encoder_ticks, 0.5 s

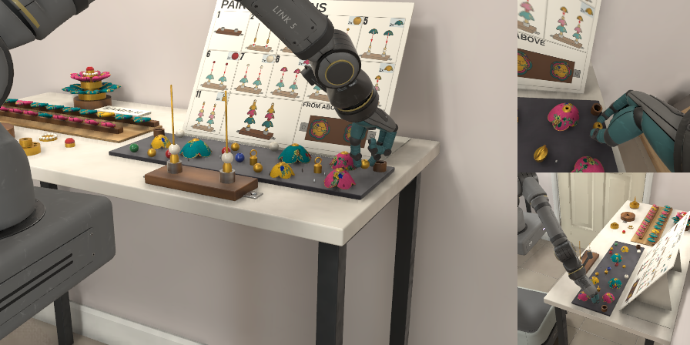R joints 34 51 -2 79 35 14 -12, 576 -307 34, 21 23 -95, 67 -74 -3, 5, tips 13 25 105, 13 50 106, 5 36 59. Torso joints 464. Camera -422 -512 344, 89 35 -31, 36 -93 0
2433,2626,2025,2945,2449,2207,1909,5,13,25,105,13,50,106,5,36,59,464

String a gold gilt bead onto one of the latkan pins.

2376,2326,2003,3246,2426,2205,1936,0,13,29,104,14,46,104,5,36,57,464
